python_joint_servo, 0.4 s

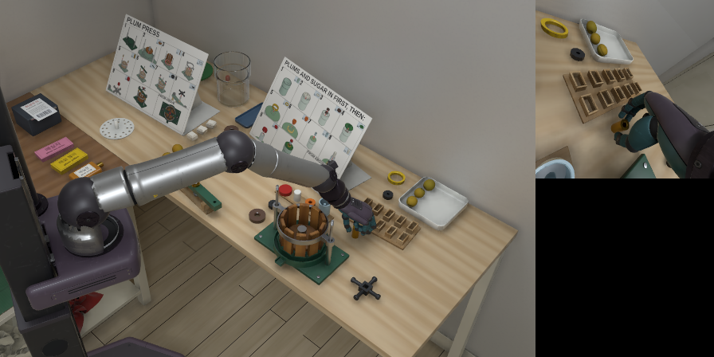R joints 6 81 13 49 115 -29 -104, 783 -48 33, 0 0 -100, 86 -51 0, 26, tips 15 26 125, 24 68 126, 6 67 125, -10 41 66, -22 39 60. Torso joints 747. Base. Camera 7 -1048 1391, 32 66 -68, 90 -43 1
arm.servo_j([0.105, 1.407, 0.232, 0.862, 2.004, -0.512, -1.819])
arm.gripper.move(0.026)
arm.move_thumb(0.015, 0.026, 0.125)
arm.move_index(0.024, 0.068, 0.126)
arm.move_middle(0.006, 0.067, 0.125)
arm.move_ring(-0.010, 0.041, 0.066)
arm.move_little(-0.022, 0.039, 0.060)
torso.move(0.747)
base.move(0.000, 0.000, 0.000)

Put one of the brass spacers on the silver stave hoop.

arm.gripper.move(0.012)
arm.move_thumb(0.015, 0.034, 0.125)
arm.move_index(0.024, 0.059, 0.126)
arm.move_middle(0.006, 0.060, 0.125)
arm.move_ring(-0.010, 0.040, 0.067)
arm.move_little(-0.021, 0.039, 0.059)
